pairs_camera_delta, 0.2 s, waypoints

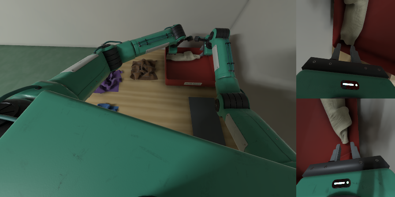R 371 -322 806, 3 -1 100, 5 -100 -1, 30. L 154 -332 812, 2 0 100, -5 100 0, 30. Base. Head 18 62. Camera 655, 0 -46 -89

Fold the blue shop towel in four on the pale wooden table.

R: position x=+0 y=-6 z=-13 | L: position x=+0 y=-7 z=-13 rotation rx=+0.0 ry=-0.1 rz=+0.0 | base forward=+0 left=+0 turn_left=+0.0 | head pan=-0.1 tilt=+0.0
